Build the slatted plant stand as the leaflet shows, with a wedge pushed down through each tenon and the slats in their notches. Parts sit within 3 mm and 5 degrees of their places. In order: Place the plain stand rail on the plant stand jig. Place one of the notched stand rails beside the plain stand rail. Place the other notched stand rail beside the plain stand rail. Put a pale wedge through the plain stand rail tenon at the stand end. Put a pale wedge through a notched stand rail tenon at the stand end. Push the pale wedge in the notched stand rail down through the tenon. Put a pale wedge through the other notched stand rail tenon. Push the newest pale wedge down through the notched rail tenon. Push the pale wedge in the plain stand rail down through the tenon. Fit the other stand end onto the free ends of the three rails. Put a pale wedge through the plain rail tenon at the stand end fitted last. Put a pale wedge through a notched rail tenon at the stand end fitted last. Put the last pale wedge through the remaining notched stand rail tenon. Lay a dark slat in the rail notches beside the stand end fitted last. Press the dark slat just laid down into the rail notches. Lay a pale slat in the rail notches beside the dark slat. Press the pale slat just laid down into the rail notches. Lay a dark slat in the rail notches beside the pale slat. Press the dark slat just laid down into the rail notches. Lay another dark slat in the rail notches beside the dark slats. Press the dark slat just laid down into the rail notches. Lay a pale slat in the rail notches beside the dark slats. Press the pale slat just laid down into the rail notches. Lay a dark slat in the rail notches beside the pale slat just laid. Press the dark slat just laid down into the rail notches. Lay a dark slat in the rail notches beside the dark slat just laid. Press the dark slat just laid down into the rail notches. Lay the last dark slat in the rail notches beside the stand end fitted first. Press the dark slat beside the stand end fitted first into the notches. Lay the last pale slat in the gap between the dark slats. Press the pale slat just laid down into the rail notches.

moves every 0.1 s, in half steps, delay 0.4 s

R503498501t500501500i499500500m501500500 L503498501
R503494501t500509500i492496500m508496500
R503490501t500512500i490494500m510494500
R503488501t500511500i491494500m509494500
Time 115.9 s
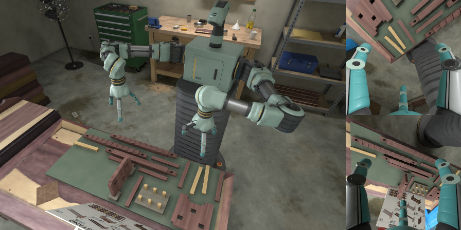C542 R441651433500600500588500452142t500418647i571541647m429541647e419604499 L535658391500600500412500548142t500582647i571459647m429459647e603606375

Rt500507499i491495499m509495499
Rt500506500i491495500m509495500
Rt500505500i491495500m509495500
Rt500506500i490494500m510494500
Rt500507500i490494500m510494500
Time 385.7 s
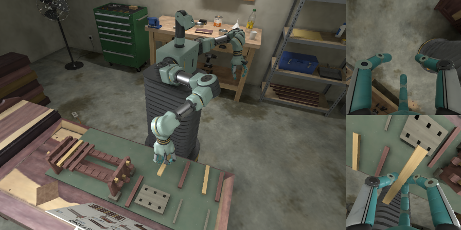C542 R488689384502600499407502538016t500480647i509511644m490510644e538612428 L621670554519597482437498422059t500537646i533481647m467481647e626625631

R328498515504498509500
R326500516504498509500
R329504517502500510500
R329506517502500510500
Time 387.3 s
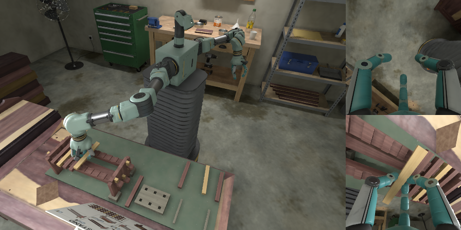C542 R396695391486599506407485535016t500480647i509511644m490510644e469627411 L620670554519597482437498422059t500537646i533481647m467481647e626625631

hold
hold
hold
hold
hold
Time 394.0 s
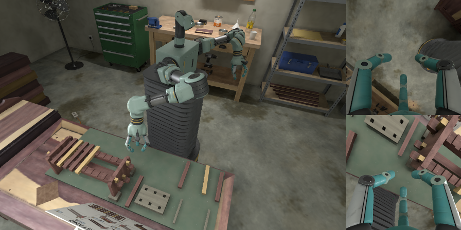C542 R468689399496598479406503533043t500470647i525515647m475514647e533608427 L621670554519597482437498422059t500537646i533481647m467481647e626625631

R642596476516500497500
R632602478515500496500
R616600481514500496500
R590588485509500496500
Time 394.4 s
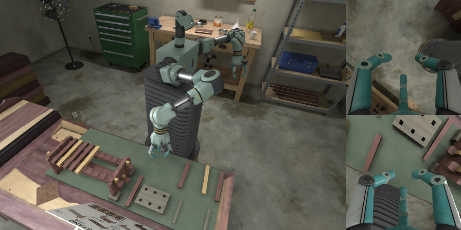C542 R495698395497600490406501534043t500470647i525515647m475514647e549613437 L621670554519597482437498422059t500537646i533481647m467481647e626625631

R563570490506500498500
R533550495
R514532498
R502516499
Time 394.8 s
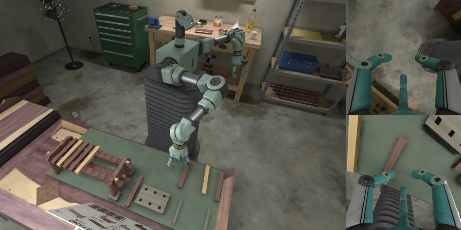C542 R515714392499600499406499534043t500470647i525515647m475514647e556624440 L621670554519597482437498422059t500537646i533481647m467481647e626625631

R498506501
hold
hold
R499512503501502497500
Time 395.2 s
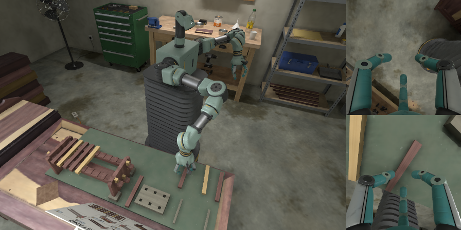C542 R520722391499600500406499534043t500470647i525515647m475514647e556629440 L621670554519597482437498422059t500537646i533481647m467481647e626625631

R501526502
R502538504
R501538502500502500500
R501532502
R500524500
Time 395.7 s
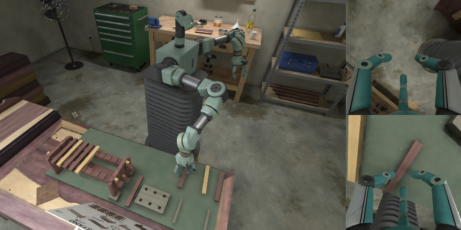C542 R520723391500600500406500534043t500470647i525515647m475514647e556630440 L621670554519597482437498422059t500537646i533481647m467481647e626625631

hold
R498504501
hold
Rt500505500i496498500m504498500
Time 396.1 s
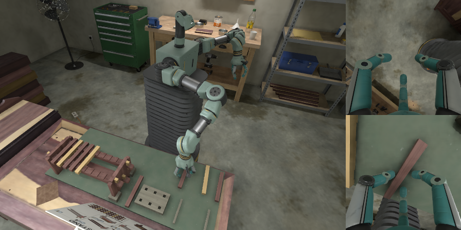C542 R520729391500600501406500535043t500470647i525515647m475514647e556634439 L621670554519597482437498422059t500537646i533481647m467481647e626625631

Rt500513500i490494500m511494500
Rt500513500i490494500m511494500
Rt500502499i498499499m502499499
Rt500505496i495496496m505496496
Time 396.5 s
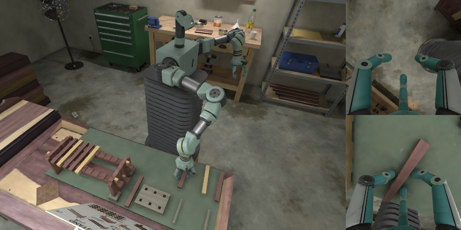C542 R520730391500600500406500535041t500471647i524514647m475514647e556635439 L621670554519597482437498422059t500537646i533481647m467481647e626625631

Rt500509494i491493494m508493494
Rt500510496i490493495m510493495
R498498501t500510496i493494497m507494496
Rt500511496i498494498m503494498
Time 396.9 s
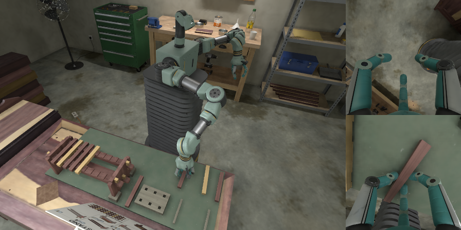C542 R520730391500600500406500535026t500478647i517511646m483511646e556635439 L621670554519597482437498422059t500537646i533481647m467481647e626625631

Ri500494499m500494499
Rt500510496i497494498m503494498
hold
hold
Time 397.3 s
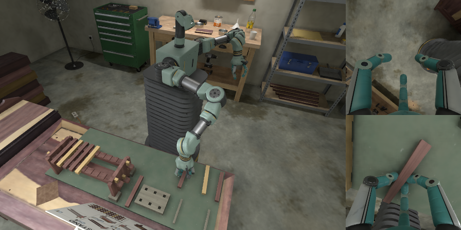C542 R520731391500600500406500535017t500479646i511510643m489510643e556635439 L621670554519597482437498422059t500537646i533481647m467481647e626625631

R496476502
R492452501
R470420502
R444398502501500502500
R413382500
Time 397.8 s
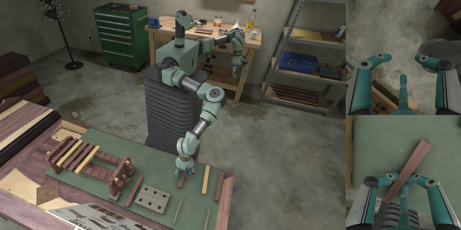C542 R520730391500600500406500535017t500479646i510510643m489510643e556635439 L621670554519597482437498422059t500537646i533481647m467481647e626625631

R393372500502500504500
R378372500502500504500
R370376502502500506500
R361392501502500506500
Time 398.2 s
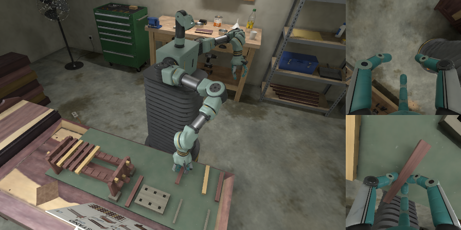C542 R513716391499600500406499535017t500479646i510510643m489510643e554625438 L621670554519597482437498422059t500537646i533481647m467481647e626625631

R352408500503500507500
R341432501503500507500
R332452500503500507500
R326472501502500506500
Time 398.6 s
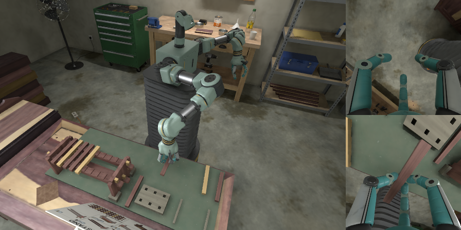C542 R493695391497600501406497535017t500479646i510510643m489510643e544612433 L621670554519597482437498422059t500537646i533481647m467481647e626625631

R322488501503500507500
R322498501
R322504501501500508500
R322508502501500508500
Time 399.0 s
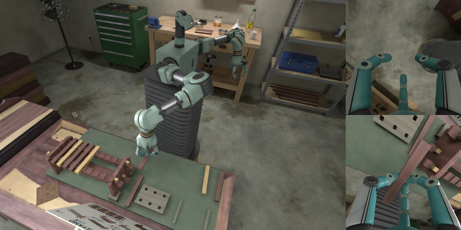C542 R466686391494600503407493535017t500479646i510510643m489510643e528609423 L621670554519597482437498422059t500537646i533481647m467481647e626625631

R322512502501500508500
R331514503501500508500
R347518503501500506500
R383526502
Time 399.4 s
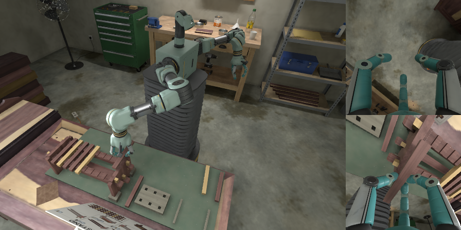C542 R436687390490599504407489535017t500479646i510510643m489510643e505613414 L620670554519597482437498422059t500537646i533481647m467481647e626625631

R421536504500500504500
R460536502
R484530503
R496518502
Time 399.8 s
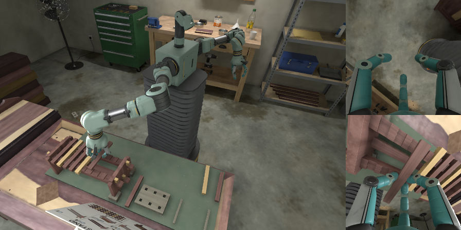C542 R410690390487599506407486535017t500479646i510510643m489510643e482619411 L620670554519597482437498422059t500537646i533481647m467481647e626625631

hold
hold
hold
hold
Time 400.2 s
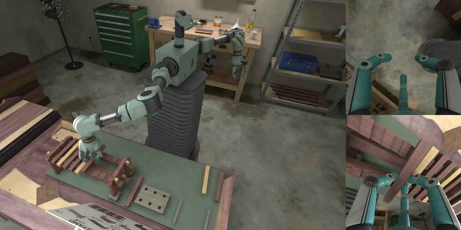C542 R405696390486599506408484535017t500479646i510510643m489510643e478623411 L621670554519597482437498422059t500537646i533481647m467481647e626625631

hold
hold
hold
R502496504
hold
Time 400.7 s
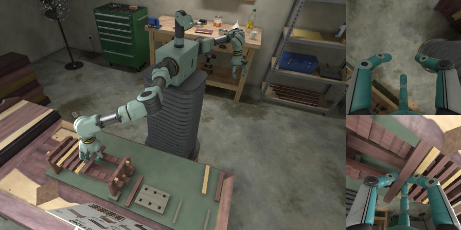C542 R405696390485599506408484535017t500479646i510510643m489510643e478623411 L620670554519597482437498422059t500537646i533481647m467481647e626625631

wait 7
R500504500
R500510500
R500514500
R500512500
R500508500
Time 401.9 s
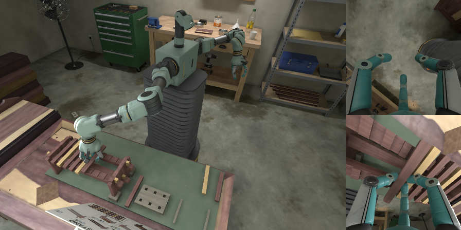C542 R405697390485599506408484535017t500479646i510510643m489510643e478623411 L620670554519597482437498422059t500537646i533481647m467481647e626625631

R503504501t500508497i498496498m503496498
Rt500503499i499499499m501499499
Rt500499500i501500500m499500500
R501498502t500498500i502501500m498501500
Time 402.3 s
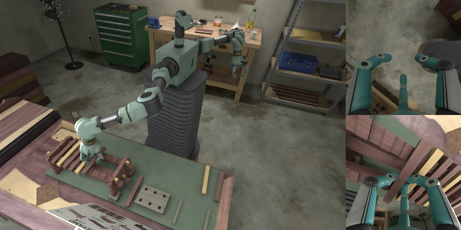C542 R406699390486599506408484535017t500479646i510510643m489510643e478625410 L620670554519597482437498422059t500537646i533481647m467481647e626625631

Rt500497499i503501500m496501500
Rt500496499i504501500m496501500
Rt500498500m496501500
hold
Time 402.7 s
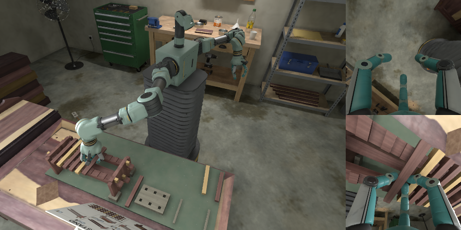C542 R406700390485599506408484535020t500477647i511511643m489511643e478625410 L620670554519597482437498422059t500537646i533481647m467481647e626625631

hold
hold
R499494503
R502480504m501500500
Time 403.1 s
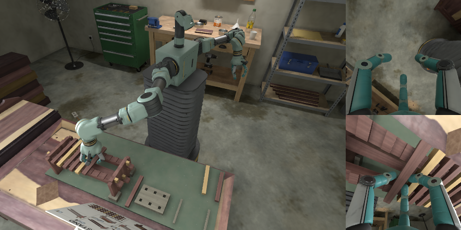C542 R406700389485599506408484535027t500474646i515512644m484513643e478625410 L620670554519597482437498422059t500537646i533481647m467481647e626625631

R507466506497500499500t500497500i505502501m496501501
R514460518486498497500i507502502m494502502
R524466535474498496500i508502502m493502502
R532476560457496492500i506501502m494501502
R539482575447494492500
R540486583442494492500i502500501
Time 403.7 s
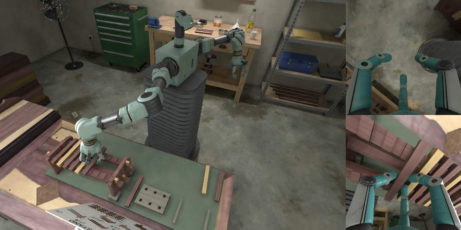C542 R407697390486599505407485535031t500473646i517513644m483513644e480623411 L620670554519597482437498422059t500537646i533481647m467481647e626625631

R536490578445496493500
R527504558459496496500
R516520537472498497500m499500500
R506528513487498499500
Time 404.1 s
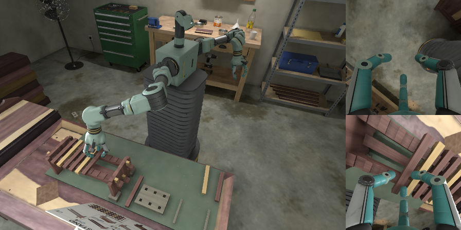C542 R412693398490598481406497535040t500471646i524514646m476514646e484613412 L621670554519597482437498422059t500537646i533481647m467481647e626625631

R500526500
R495514489
R494504487
R494498485
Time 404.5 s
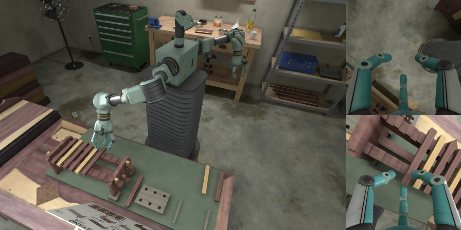C542 R417694406493591459406507532041t500471646i525514647m475514646e480609414 L620670554519597482437498422059t500537646i533481647m467481647e626625631

R493496488
R494498492
hold
Rm502501500
